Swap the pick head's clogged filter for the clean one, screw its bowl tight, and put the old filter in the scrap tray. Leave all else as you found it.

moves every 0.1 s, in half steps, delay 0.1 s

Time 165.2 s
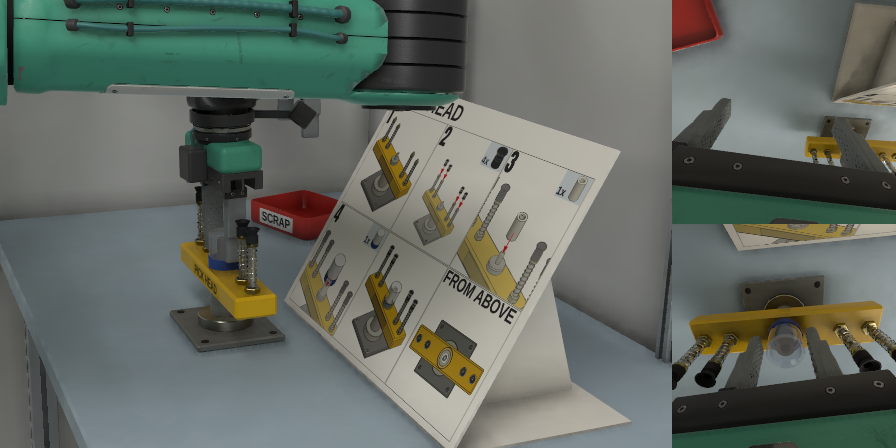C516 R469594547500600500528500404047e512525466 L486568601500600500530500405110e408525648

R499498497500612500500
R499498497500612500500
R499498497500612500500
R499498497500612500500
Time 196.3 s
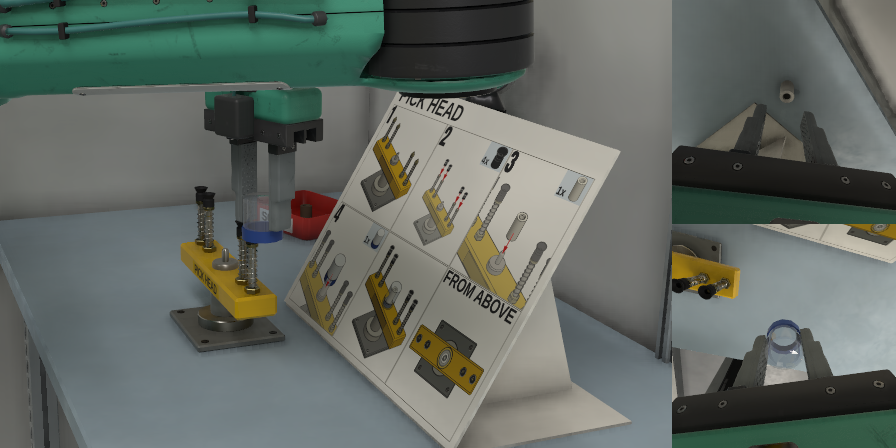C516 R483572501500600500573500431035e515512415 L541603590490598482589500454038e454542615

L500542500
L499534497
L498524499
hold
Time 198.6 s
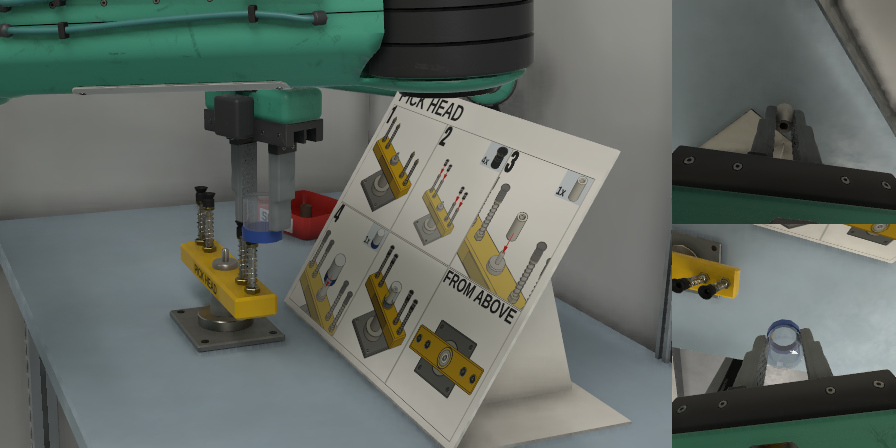C516 R483573501500600500573500431035e515512415 L541605590490598482589500455017e454543615

L498464499
L494432500e503466508
L479404505500504500500e489456524
L459392512500510500500e475454538
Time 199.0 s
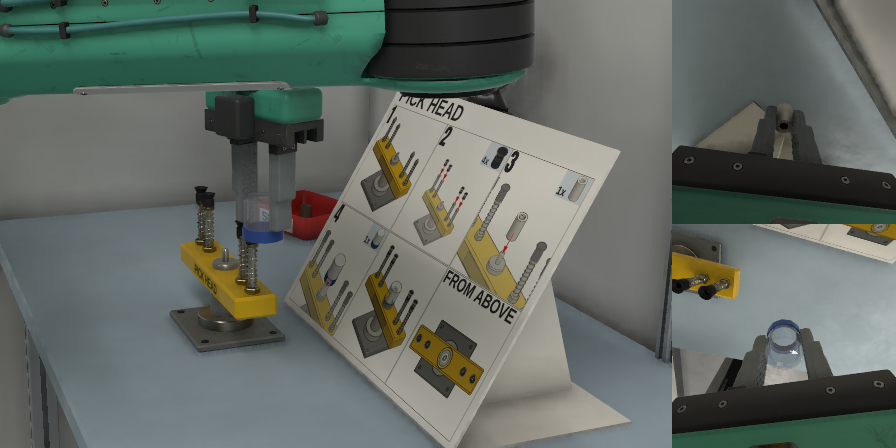C516 R483572501500600500573500431035e515512415 L541595591491598482589500454017e453537618

L432396521500514500500e459458553
L411406526499518502500
L398420527497522501500
L390430520497526501500
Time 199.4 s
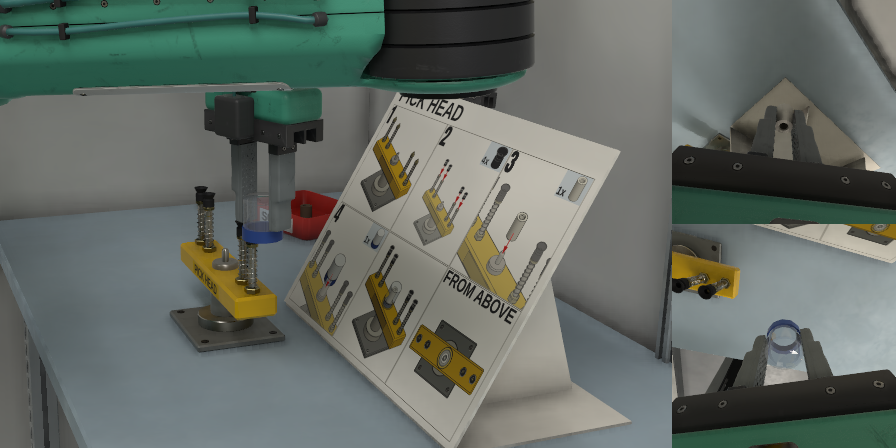C516 R483572501500600500573500431035e515512415 L523572596489598484582500443017e440529632

L384448494499528502500
L383464464501530503500e441492537
L390484435499530504500e456494526
L402502415499528504500e479506511
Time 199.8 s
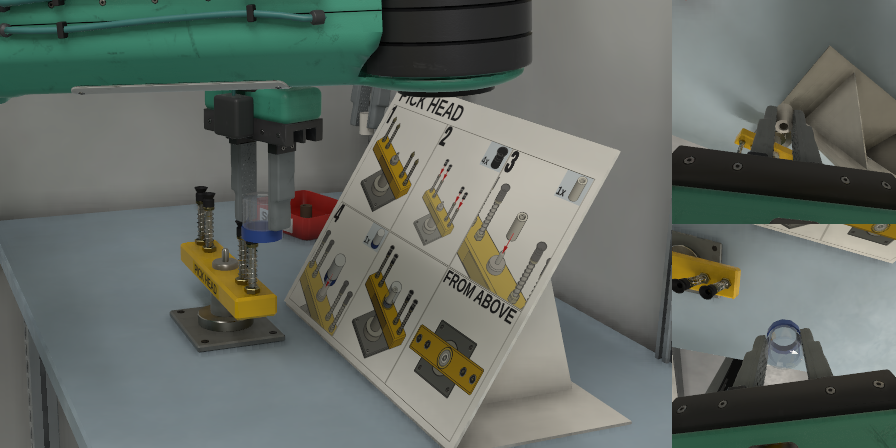C516 R483572501500600500573500431035e515512415 L499565590486598486568500427017e426527641

L411516402499526502500e496518500
L421524393499526502500e514520490
L428530391499524502500e525518486
L429536389499524502500
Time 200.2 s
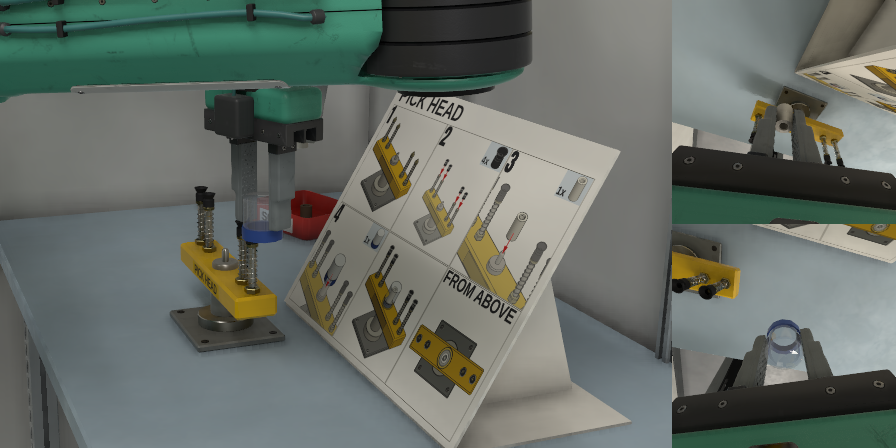C516 R483573501500600500573500431035e515513415 L484568572483598489555501417017e427530640

L433538395497522501500
L438542404497520501500
L453548426499516502500
L469552452499510502500
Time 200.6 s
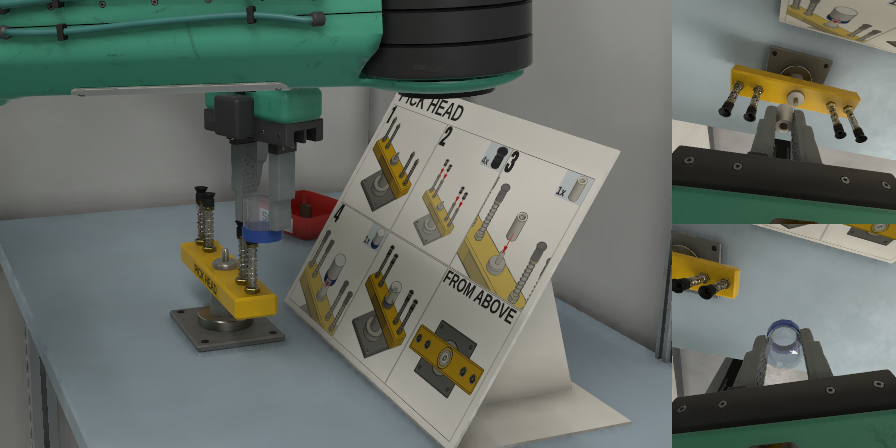C516 R483572501500600500573500431035e515513415 L470579550481598492541501409017e435536634

L485548477
L494538493
L498520499
hold
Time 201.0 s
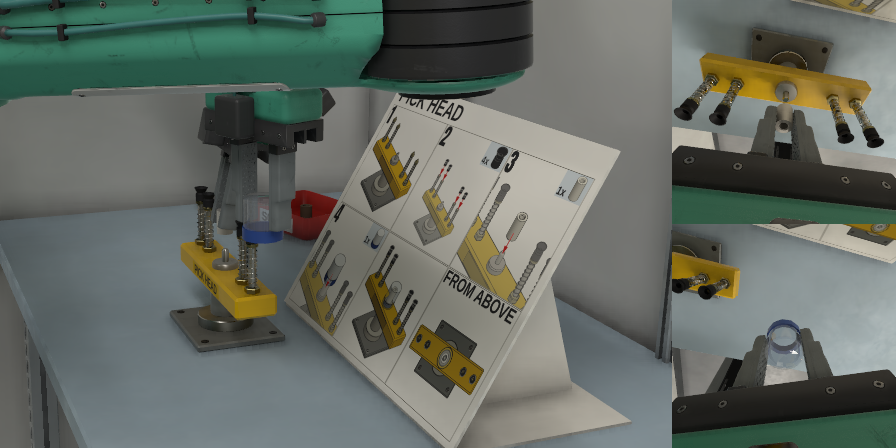C516 R483572501500600500573500431035e515513415 L468587548480598492539501408017e436541633

hold
L499504497
L499510497
L499514497
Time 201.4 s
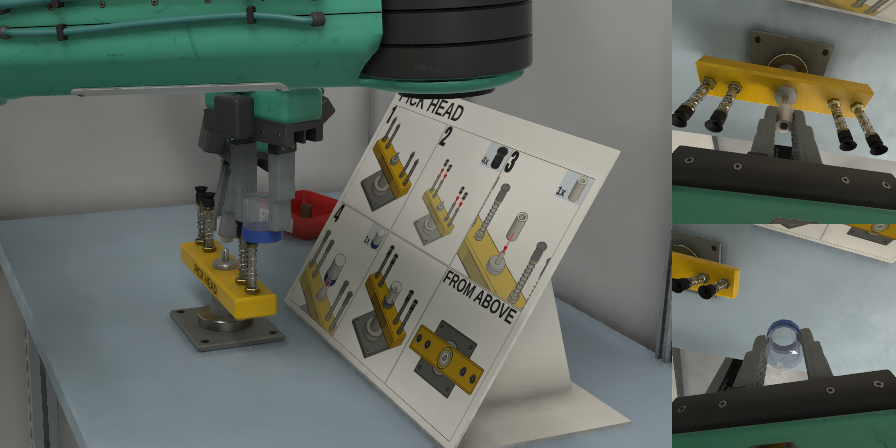C516 R483572501500600500573500431035e515513415 L468588547480598492539501408017e436541633

L498512499
L498512499
L498510499
L498512499
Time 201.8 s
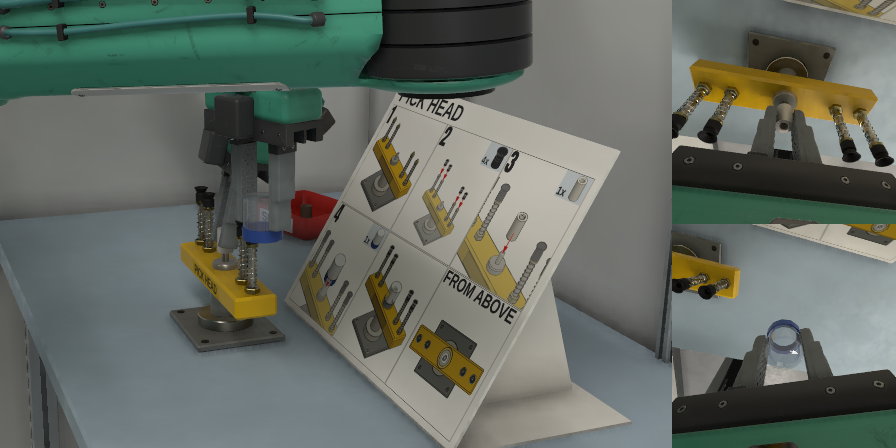C516 R483572501500600500573500431035e515513415 L469591547480598492539501408017e435543633

L498512499
L498512499
L498510499
hold
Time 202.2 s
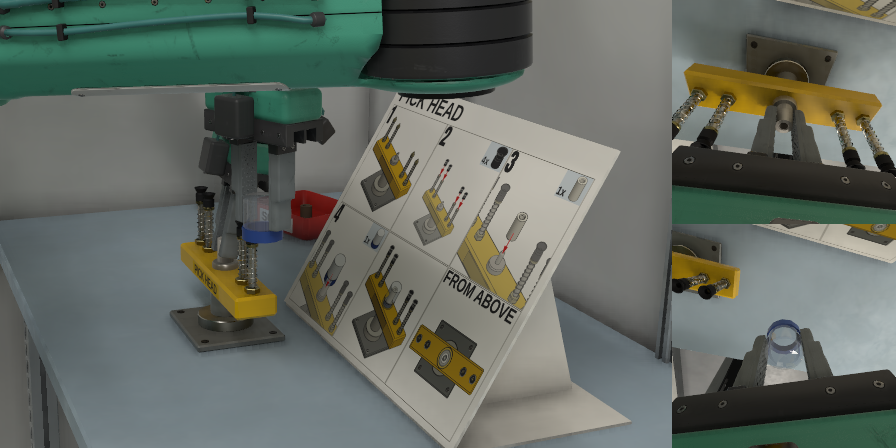C516 R483572501500600500573500431035e515513415 L469593547480598492539500408017e435544632

hold
hold
L498504499500500500521
hold
hold
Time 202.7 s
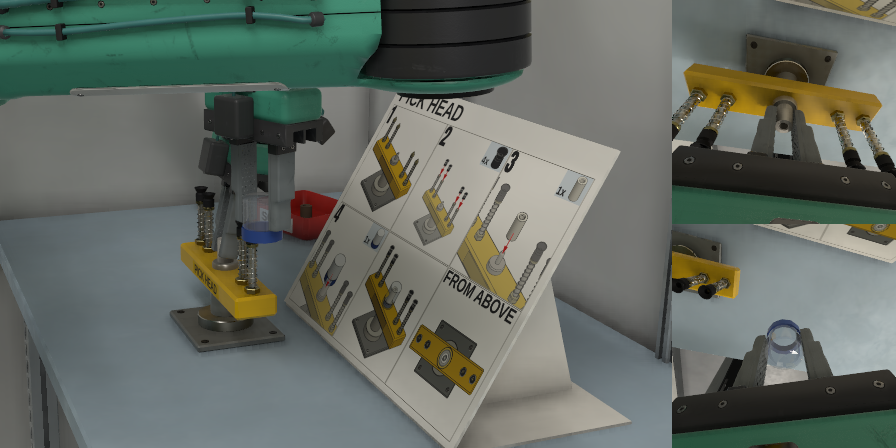C516 R483573501500600500573500431035e515513415 L469594547480598492539500408038e435544633

hold
hold
hold
L498470499
L501440503
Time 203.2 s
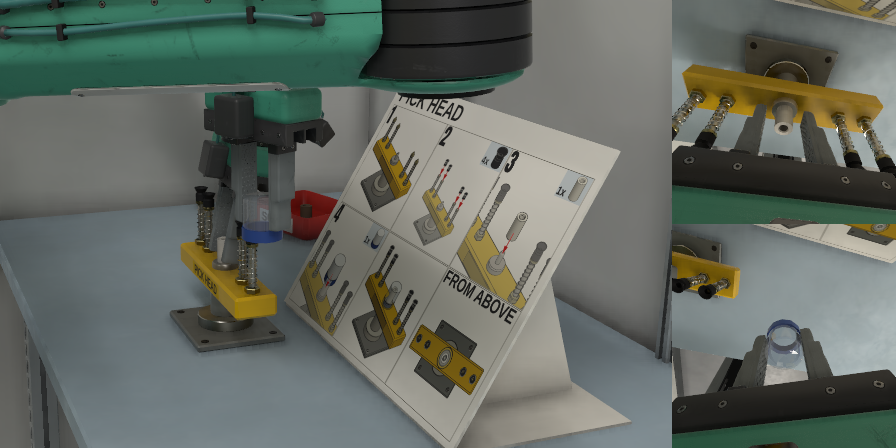C516 R483572501500600500573500431035e515513415 L469592547480598492539500408038e435543633

L511424528
R497496503 L524426556
R490490526 L532444585e459458534
R479482554500498500500 L533466605
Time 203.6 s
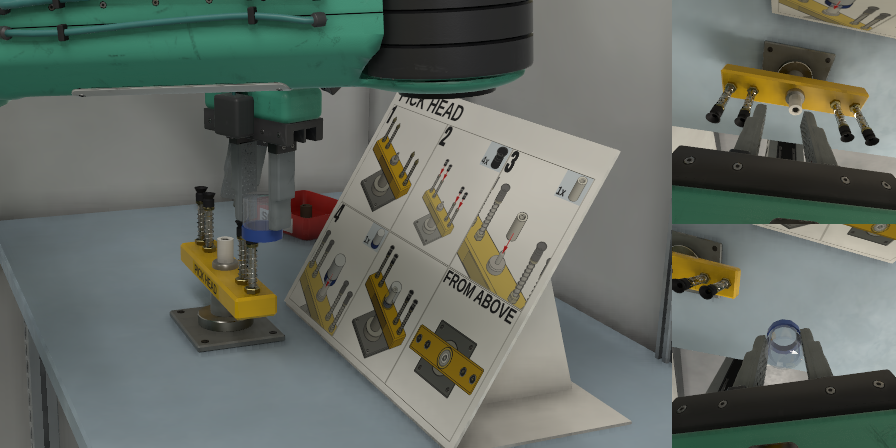C516 R482572503500600500573500431035e516512417 L473577558481598492539500408038e430535637

R471478581 L518478616
R467478599500498500500 L497480614
R463492608500496500500e497488621 L478480603
R462512605 L471482587e427484530
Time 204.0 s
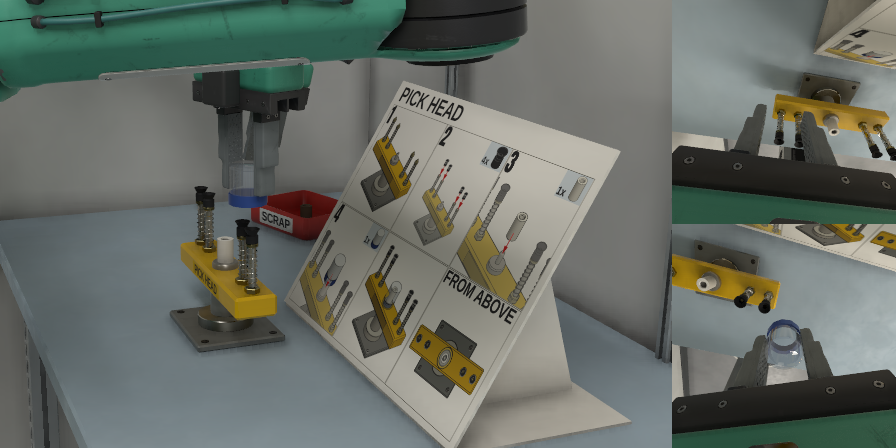C516 R475569526500600499574500433035e516509440 L473573585480598492539500408038e415531646

R465530598503498499500 L470486572
R471540587503498499500 L475488555
R478546569 L485494528
R484542554502498501500
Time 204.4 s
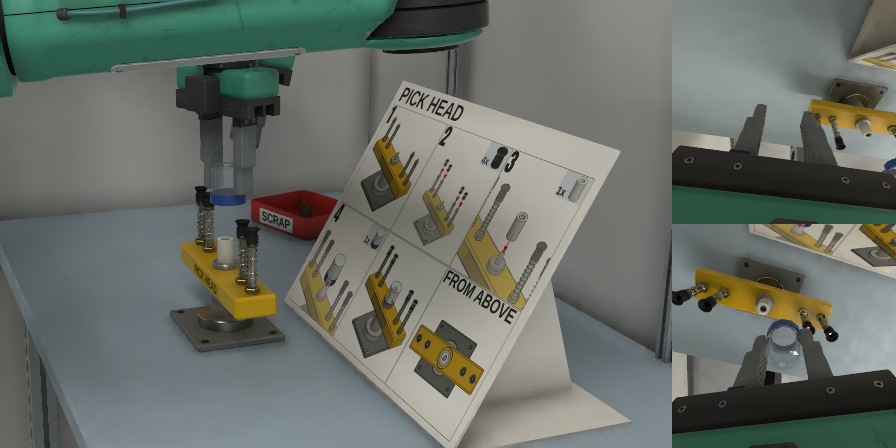C516 R470576543500600499575500434035e513513461 L469571595481598492539500408038e403528650

R490538531
R494534511
R498520499
hold
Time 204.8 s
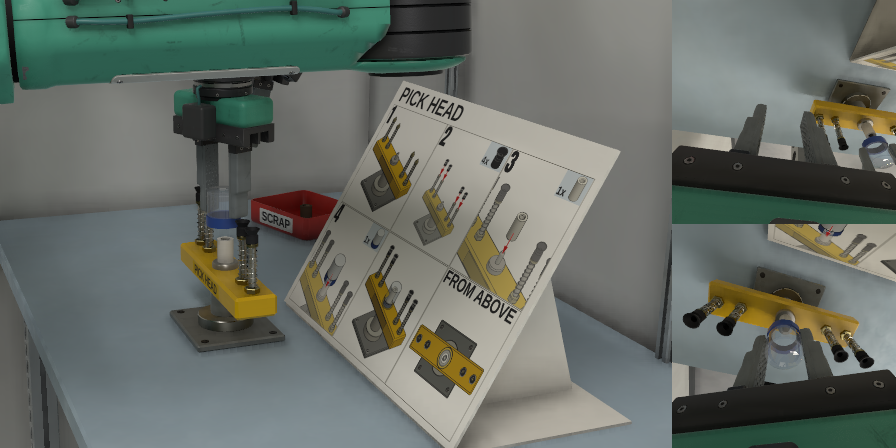C516 R469583547500600500576500434035e512518466 L469571594480598492539501408038e403528650

hold
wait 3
L500498496
R500498496
hold
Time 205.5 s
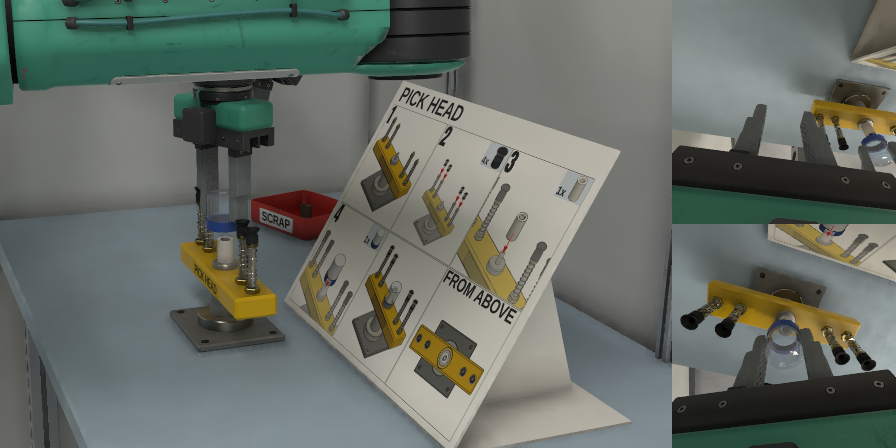C516 R469583547500600500576500434035e512518466 L469571594480598492539501408038e404529649

hold
hold
R499512497
R499526497
